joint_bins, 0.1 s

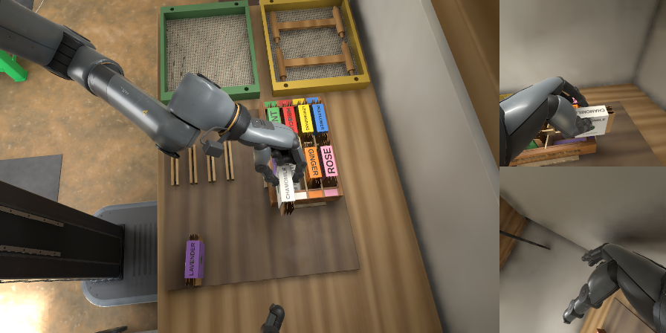R joints -19 7 -5 139 7 -39 102, 531 -241 335, 75 66 0, 64 -72 -26, 96, tips 17 -13 122, 29 106 124, 6 107 125, -18 107 121. L joints 9 22 -38 114 1 -57 72, 555 19 162, 19 -54 -82, -98 -18 -10, 11, tips 16 -28 123, 25 -66 125, 6 -44 69, -13 -41 61. Torso joints 799. Camera 471 -152 722, 3 34 -94, 99 -10 0

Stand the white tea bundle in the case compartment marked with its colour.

128 128 128 128 128 128 128 255 128 128 128 128 128 128 128 128 128 128 128 128 130 133 134 125 138 131 123 0 128 128 128 128 128 128 128 128 128 128 128 127 128
